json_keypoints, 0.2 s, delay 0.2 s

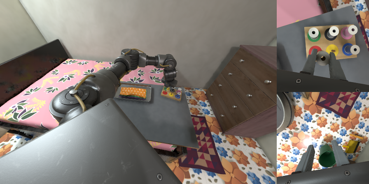R 452 -323 898, 12 -3 -99, 97 -20 12, 40. L 665 335 849, 41 8 -91, 17 -99 0, 27. Base. Head 50 47. Camera 101 61 1395, 44 53 -73, 77 -64 0
{"right": {"points": [437.3, -320.3, 1017.1, 423.0, -317.4, 894.3, 480.9, -329.4, 901.7]}, "left": {"points": [615.9, 325.8, 958.3, 669.2, 311.9, 849.1, 661.2, 358.0, 849.4]}, "base": [0.0, 0.0, 0.000], "head": [0.880, 0.818]}

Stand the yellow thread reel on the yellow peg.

{"right": {"points": [437.3, -320.3, 1017.1, 422.9, -317.3, 894.3, 480.8, -329.3, 901.7]}, "left": {"points": [640.5, 293.5, 946.0, 694.1, 280.3, 837.2, 687.4, 323.6, 837.5]}}
